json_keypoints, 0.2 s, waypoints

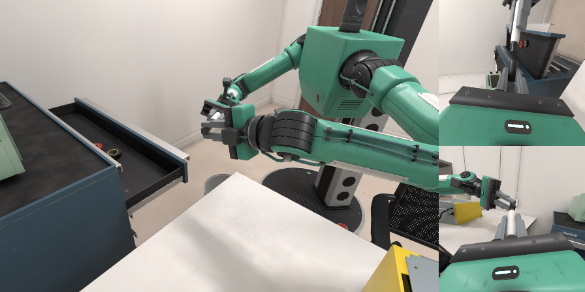R 567 338 923, 25 94 22, 92 -30 25, 17. L 590 440 945, 70 -65 -30, -16 27 -95, 17. Camera 615 941 1218, -9 -84 -53, -100 8 4
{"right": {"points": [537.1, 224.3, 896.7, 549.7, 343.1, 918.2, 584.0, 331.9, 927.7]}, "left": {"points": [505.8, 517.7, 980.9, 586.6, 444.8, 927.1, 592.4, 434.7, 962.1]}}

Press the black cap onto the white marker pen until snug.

{"right": {"points": [537.0, 224.2, 896.7, 557.6, 340.4, 920.5, 576.1, 334.3, 925.6]}, "left": {"points": [502.5, 509.9, 984.0, 584.6, 434.7, 937.9, 587.8, 429.1, 957.3]}}
